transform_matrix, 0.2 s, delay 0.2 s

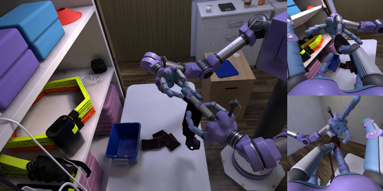R 686 -133 551, 0 99 -14, 65 -11 -75, 0, tips 0 -11 182, 116 0 177, 0 7 182, -116 0 177. L 709 -59 538, 0 -99 -13, -94 -5 33, 22, tips 0 21 179, 146 0 157, 0 -21 179, -146 0 158. Camera 1078 303 1140, -30 -66 -69, -83 54 -15
right matrix: 0.762 0.647 0.004 0.686 0.086 -0.108 0.990 -0.133 0.642 -0.754 -0.137 0.551; gripper: 0.000; thumb: 0.000 -0.011 0.182; index: 0.116 0.000 0.177; middle: 0.000 0.007 0.182; ring: -0.116 0.000 0.177
left matrix: 0.337 -0.942 0.002 0.709 -0.125 -0.047 -0.991 -0.059 0.933 0.334 -0.133 0.538; gripper: 0.022; thumb: 0.000 0.021 0.179; index: 0.146 0.000 0.157; middle: 0.000 -0.021 0.179; ring: -0.146 0.000 0.158

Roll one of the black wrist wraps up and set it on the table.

right matrix: 0.823 0.568 0.002 0.686 0.074 -0.112 0.991 -0.133 0.563 -0.816 -0.134 0.552; thumb: 0.000 0.004 0.174; index: 0.115 0.000 0.177; middle: 0.000 -0.011 0.173; ring: -0.115 0.000 0.177
left matrix: -0.454 -0.891 0.006 0.709 -0.129 0.060 -0.990 -0.062 0.881 -0.451 -0.142 0.554; gripper: 0.023; ring: -0.147 0.000 0.158
